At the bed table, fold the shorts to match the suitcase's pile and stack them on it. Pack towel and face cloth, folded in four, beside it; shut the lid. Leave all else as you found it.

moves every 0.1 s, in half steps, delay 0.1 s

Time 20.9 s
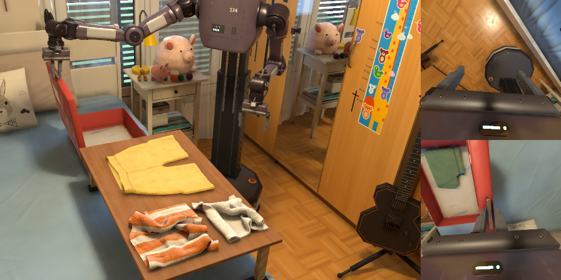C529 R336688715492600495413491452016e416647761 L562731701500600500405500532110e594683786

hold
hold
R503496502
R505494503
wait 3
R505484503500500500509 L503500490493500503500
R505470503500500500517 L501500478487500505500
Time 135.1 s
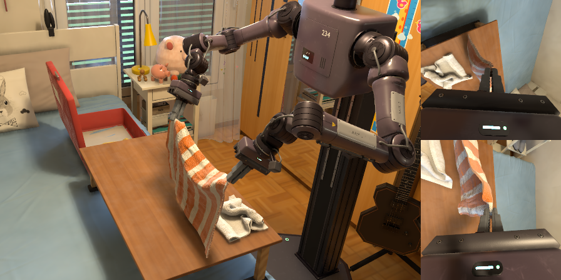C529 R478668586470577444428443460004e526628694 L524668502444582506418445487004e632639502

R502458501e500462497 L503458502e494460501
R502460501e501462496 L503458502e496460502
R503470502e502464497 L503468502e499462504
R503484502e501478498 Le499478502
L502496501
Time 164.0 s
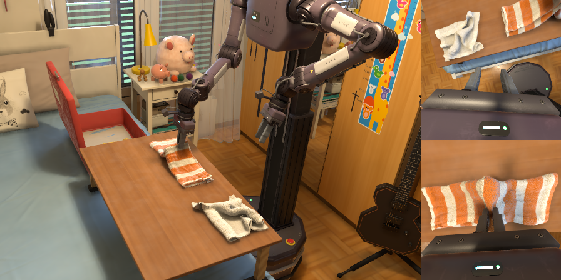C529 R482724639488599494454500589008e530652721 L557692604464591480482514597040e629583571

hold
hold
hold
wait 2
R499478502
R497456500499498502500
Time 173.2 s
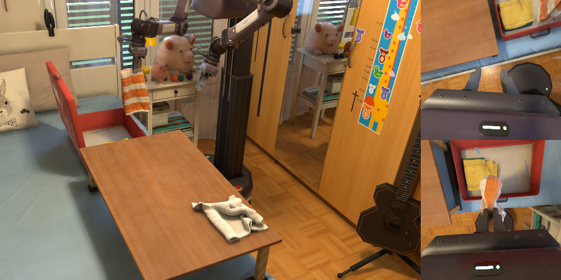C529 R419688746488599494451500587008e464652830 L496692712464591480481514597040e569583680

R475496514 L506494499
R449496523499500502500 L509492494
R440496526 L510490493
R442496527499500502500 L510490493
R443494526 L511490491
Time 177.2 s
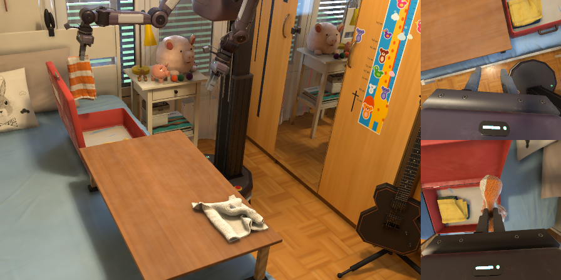C529 R348688775482598490452500588008e438642823 L508686699464591480481514597040e551555679

R500548503e495536497 L500548503e508554496
R500544503e497536498 L500544503e506548499
R502538504e497536498 L503540502e500540500
R502534504e494536498 L503534502e497536500
R500536503e494534498 L500536503e500538500
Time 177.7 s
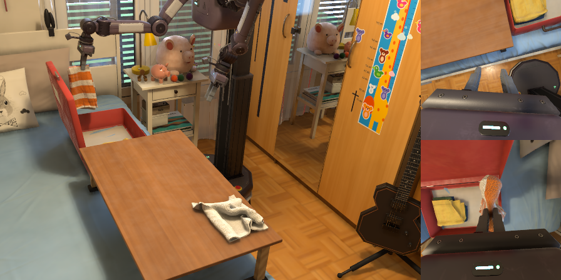C529 R348701775482598490452500588008e438653823 L508698699464591480481514597040e552568678

R500536503e495534497 L500536503e500538500
R500534503e495534497 L503534502e499536502
R502536501e495534497 L503536502e500538500
R502536504e494534498 L500536503e500538500
R502534504e494534498 L500534503e499536502
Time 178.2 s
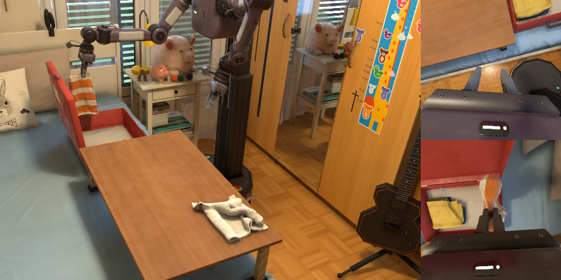C529 R348711775482598490452500588008e438663823 L508709699464591480481514597040e552578678

R500534503e495534497 L502536504e500536500
R500536503e495536497 L502538504e500540500
R502536501e495536497 L502536501e499538502
R500536503e497536498 L502536501e499538502
R500538503e497536498 L502538504e500540500
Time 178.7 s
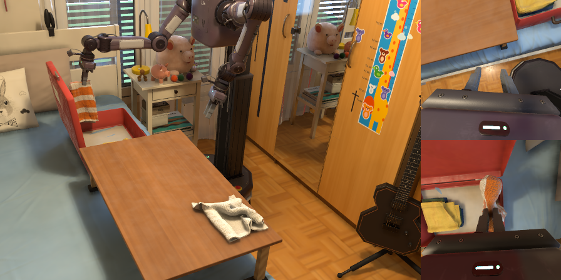C529 R348722775482598490452500588008e438674823 L508719699464591479481515597040e552589678

R500536503e496536499 L502538504e500540500
R503536502e496536499 L500536503e499536502
R502530504e495536497 L500530503e495528504
R500520503e495530497 L500520503e492518504
R500508503e495514497
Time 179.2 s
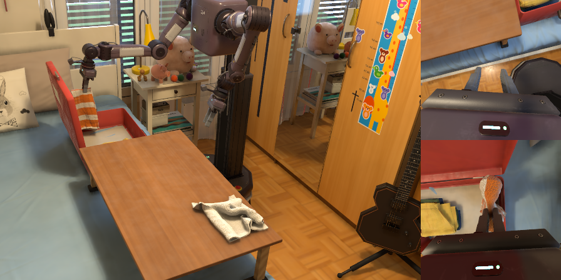C529 R348732775482598490452500588008e438685823 L508729699464591480481514597040e551599678

hold
L503500502
hold
R502500501
hold
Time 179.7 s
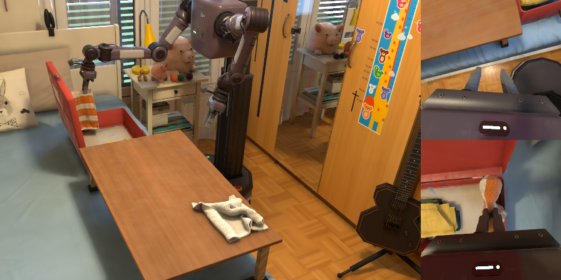C529 R348733775482598490452500588008e438687823 L508730699464591479481515597040e550600679

hold
hold
hold
hold
hold
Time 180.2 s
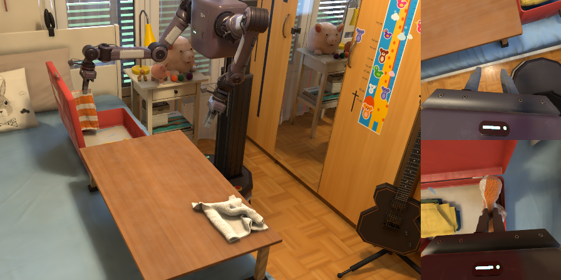C529 R348733775482598490452500588008e438687823 L508731699464591479481514597040e550600679

hold
hold
hold
hold
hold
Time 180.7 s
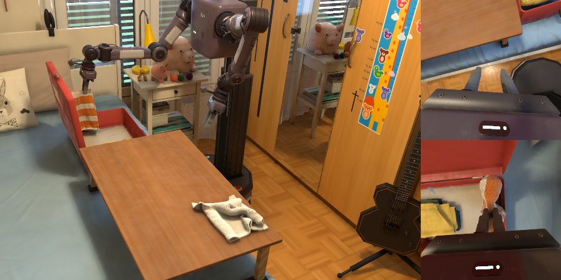C529 R348733775482598490452500588008e438687823 L508731699464591480481514597040e550600679

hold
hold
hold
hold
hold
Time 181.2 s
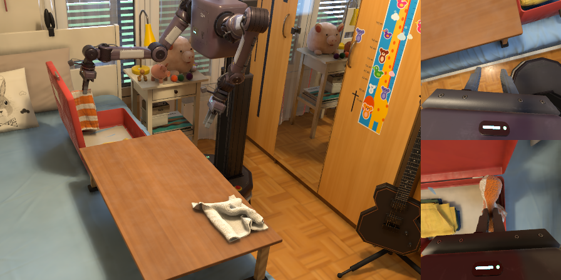C529 R348733775482598490452500588008e438687823 L508731699464591480481514597040e550600679

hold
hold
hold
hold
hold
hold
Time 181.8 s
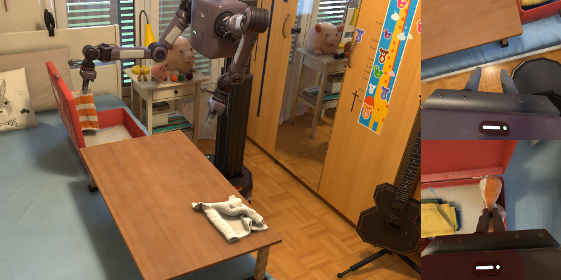C529 R348733775482598490452500588008e438687823 L508731699464591480481514597040e550600679

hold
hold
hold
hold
L502500504
R502496501e494504498 L502506504e500510500
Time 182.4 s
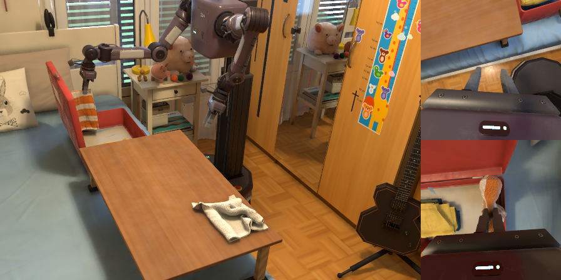C529 R348733775482598490452500588008e438687823 L508731699464591480481514597040e550600679

Re494512498 L502516501e500518500
Re493520495 L502524501e499524502
Re493526495 L500530503e499530502
Re492528494 L500532503e499534502
Re491526496 L500530503e499532502
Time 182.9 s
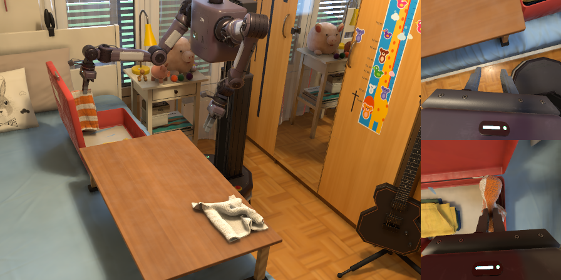C529 R348733775482598490452500588008e438692823 L508737699464591480481514597040e551606679

R500498503e491524496 L500528503e499530502
Re493520495 L503524502e500526500
R500500503 L503516502e500518500
hold
hold
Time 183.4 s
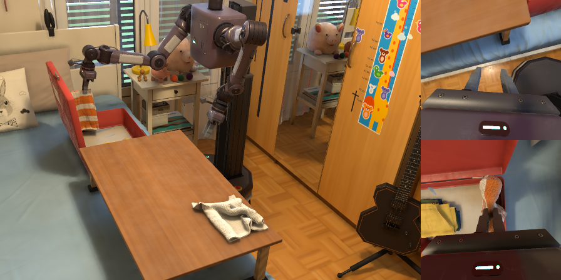C529 R348733775482598490452500588008e437698822 L508744699464591479481515597040e550613679

L500500503
hold
hold
hold
hold
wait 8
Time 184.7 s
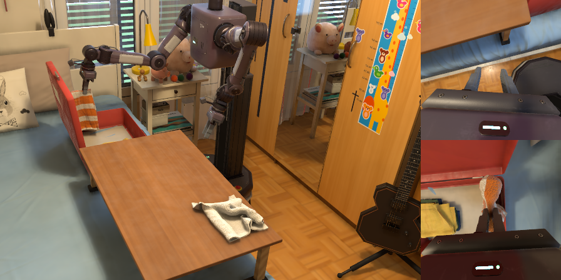C529 R348733775482598490452500588008e437698822 L508744699464591480481514597040e551613679

hold
R493510517
R485522528
R487530525503498500500
R494532513506498502500
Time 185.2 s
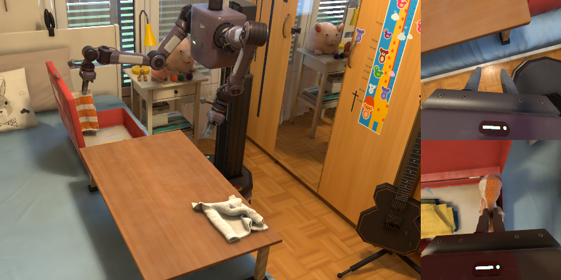C529 R346736778482598490452500588008e436699823 L508744699464591480481514597040e551613679

R501532498510500507500
R507530490511500508500
R513522485511500508500
R516512477511500508500
R519508469511500508500
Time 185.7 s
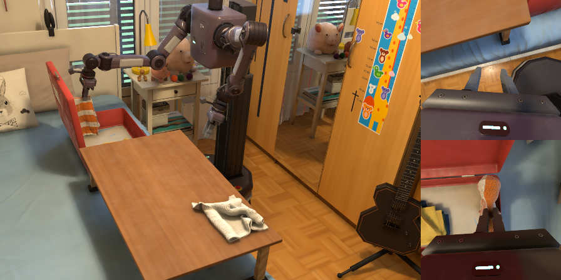C529 R346744777477597499452490587008e436699825 L508744699464591480481514597040e551613679

R521508466510500510500
R521508466510498510500
R520508468511498508500
R518510471510500507500
R518516474507500505500
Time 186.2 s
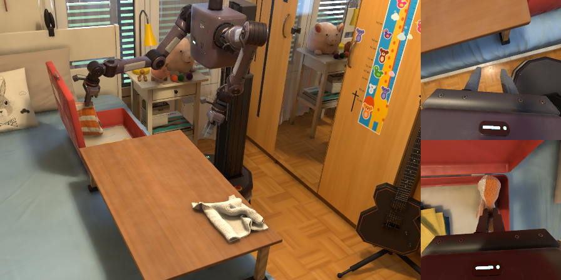C529 R352747766469594510453475585008e435697823 L508744699464591479481514597040e551613679

R518520474507500505500
R516520474507500505500
R516522474507498505500
R516526477507498505500
R516526477505500506500
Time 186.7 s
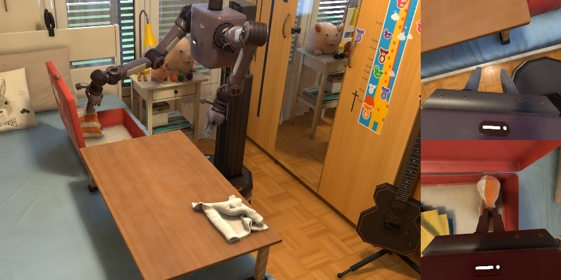C529 R356753759465592516454469583008e435696819 L508744699464591480481514597040e551613679

R514526480504500505500
R509516487503500502500
R504504498502500501500
hold
R502498504
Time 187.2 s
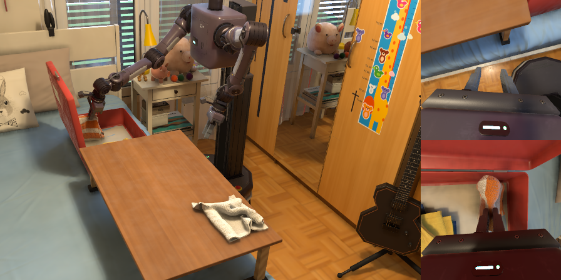C529 R359759754462591519455464582008e435693814 L508744699464591480481514597040e551613679

hold
hold
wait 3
R502496504
Re497506500 L502504501e499506502
Re497512500 L502512501e499514502
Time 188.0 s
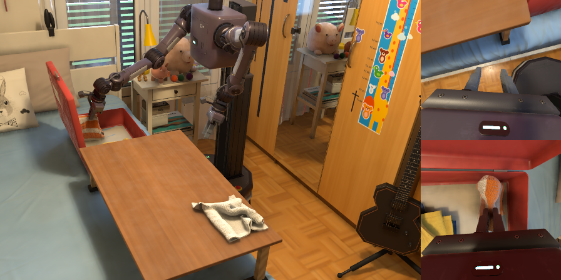C529 R359758755462591519455464582008e435694814 L508744699464591480481514597040e551613679

R500496503e494518501 L502518504e499520502
Re494522501 L502524504e500524500
Re494528501 L500528503e500530500
Re493532503 L502532501e497534500
Re493534503 L502536501e497536500
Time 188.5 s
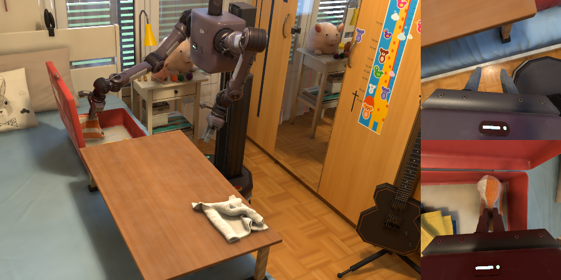C529 R359758755462591519455464582008e434700816 L508751699464591479481514597040e551619679

Re493534500 L500538503e500540500
Re493534500 L500538503e500540500
Re493534500 L502538501e500540500
Re491532499 L503536502e499538502
R502498501e492530497 L500534503e500536500
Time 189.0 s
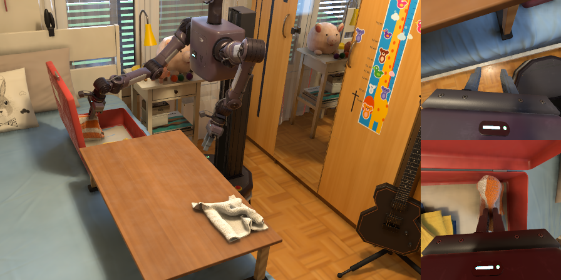C529 R359758755462591519455464582008e432712818 L508763699464591479481515597040e551632679

Re492526497 L500530503e500532500
R500500503e494520498 L502526501e500528500
Re495514497 L503520502e500522500
L502514504e500516500
L500508503e500510500
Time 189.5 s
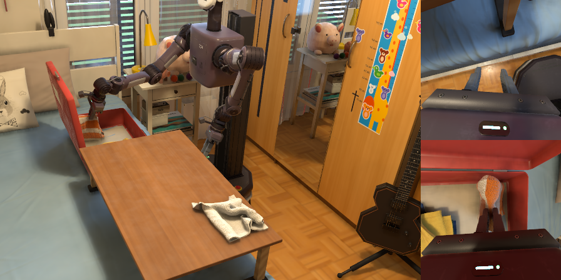C529 R359758755462591519455464582008e431718818 L508770699464591480481514597040e550638679

hold
hold
hold
R507512490502500501500
R512526479503500502500
R515530476504500505500
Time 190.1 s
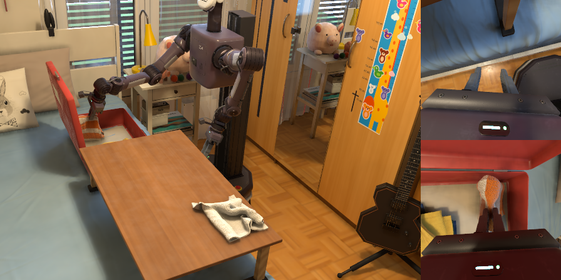C529 R359759754462591519455464582008e431718818 L508770699464591479481515597040e550639679

R515530479504498505500
R514530480505498503500
R512530479503500502500
R511530481502500504500
R512534484502500504500
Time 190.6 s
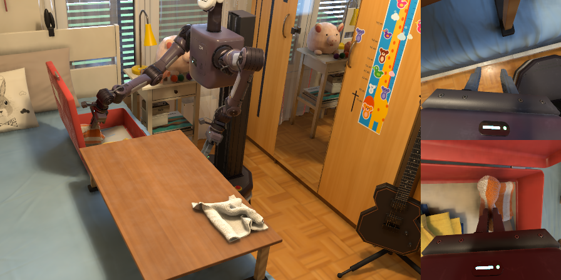C529 R363768747459588523456459580008e433716811 L508770699464591479481515597040e550639679

R510534485
R512534484
R512536486
R511536488
R508536489
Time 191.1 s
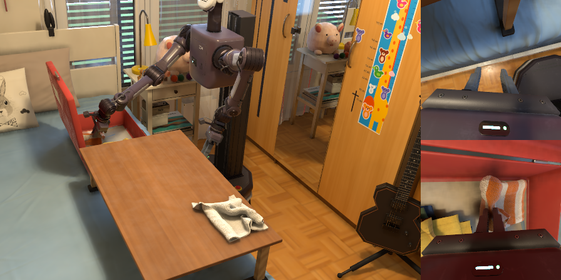C529 R365778742458588524457458580008e436714805 L508770699464591480481514597040e550640679

R507534490
R505522496
hold
R502498504
hold
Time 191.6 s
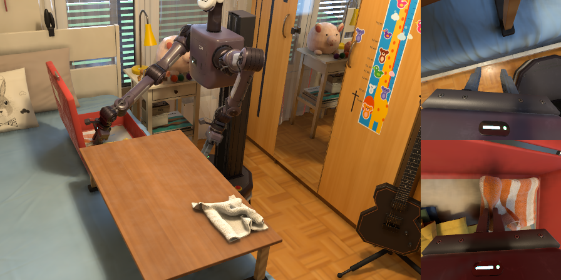C529 R366785739458588523457458580008e438710798 L508770699464591480481514597040e550640679

hold
hold
hold
R503496507
hold
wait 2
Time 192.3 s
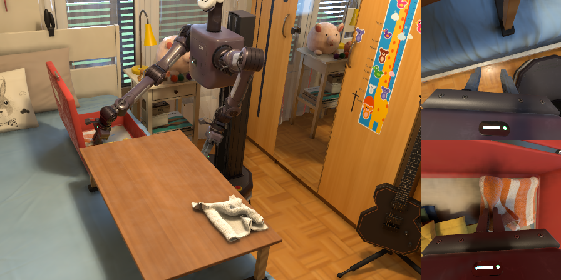C529 R367785740458588523457458580008e438711799 L508770699464591480481514597040e550640679

R505496496
R507494493
R509492491
R509494494500500500508
R507494497
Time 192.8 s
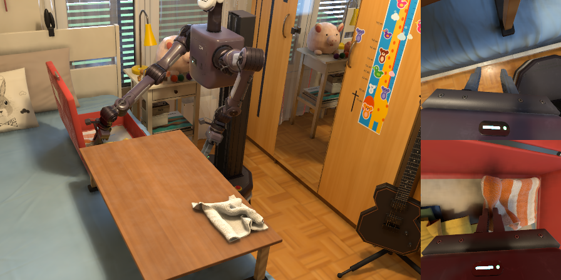C529 R368785738458588523457458580008e439709797 L508770699464591480481514597040e550640679

R503494502500500500520
R502492504
R503490502500500500508
R506488499
R506484495500500500504
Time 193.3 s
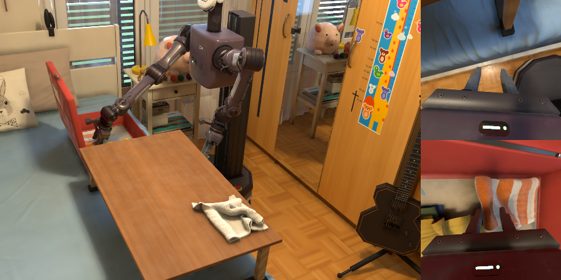C529 R368783737458588524457458580036e439708796 L508770699464591480481514597040e550640679

R508478489
R513474485
R516470484
R512464486497498500509
R507454500492498497500
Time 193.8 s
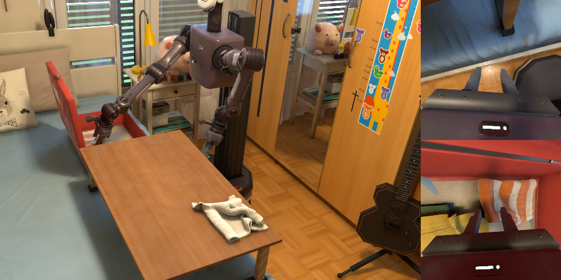C529 R371777732458588523456458580047e440707794 L508770699464591480481514597040e550640679

R503448520487500494509
R498444530484502491500
R499446533483500490504
R497452535481498492500
R497458539483500493503
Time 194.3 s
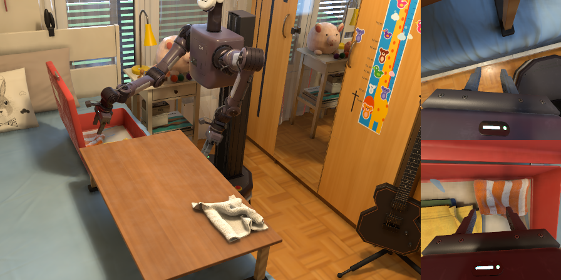C529 R371762738464593509453474584062e437720811 L508770699464591480481514597040e550640679

R496462544482500494500
R495464545482500497500
R496476534488500499500
R500490514496500499500
hold
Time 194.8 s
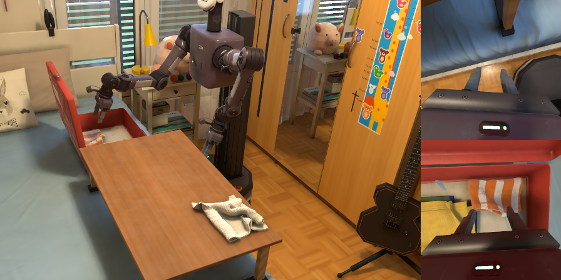C529 R370755747467594497452486587065e440726819 L508770699464591479481515597040e550640679

R500492514496500499503
R498480538488500496500
R497480542488500496500
R499490522
hold
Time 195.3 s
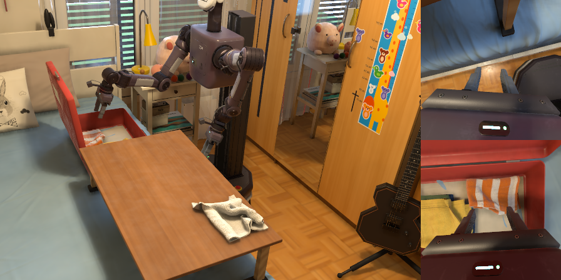C529 R370752753469594491452493588068e443730822 L508770699464591479481515597040e550640679

R499496509497500500500
R497486535488498499500
R497484549485498497500e537522507
R499490533e526512499
R500498510498502499503
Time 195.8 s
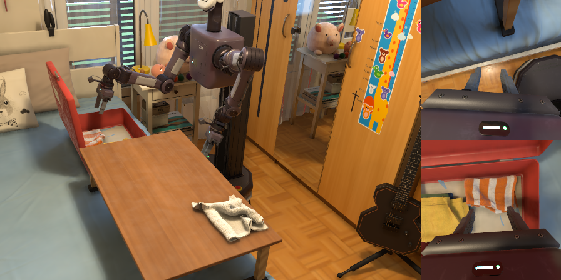C529 R369749760470594483451500587068e448733824 L508770699464591479481515597040e550640679

hold
hold
hold
R499498504499500502503
R500498503
